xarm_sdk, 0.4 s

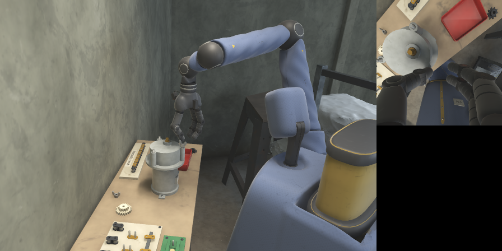R 446 76 224, 0 0 -100, -4 -100 0, 30, tips 0 -25 175, 15 27 178, -15 28 178. Base. Camera -308 811 695, 66 -65 -38, -69 -72 4
arm.set_servo_cartesian([446.3, 75.7, 224.3, 179.8, 0.0, -2.5])
arm.set_gripper_position(169)
arm.move_thumb(0.0, -25.3, 175.5)
arm.move_index(15.2, 27.5, 178.3)
arm.move_middle(-15.2, 27.5, 177.8)
base.move(0.0, 0.0, 0.0)

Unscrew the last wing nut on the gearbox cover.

arm.set_servo_cartesian([427.4, 98.6, 222.5, 179.8, -0.2, -2.7])
arm.set_gripper_position(194)
arm.move_thumb(0.0, -30.1, 177.4)
arm.move_index(15.2, 27.4, 178.3)
arm.move_middle(-15.2, 27.6, 177.7)
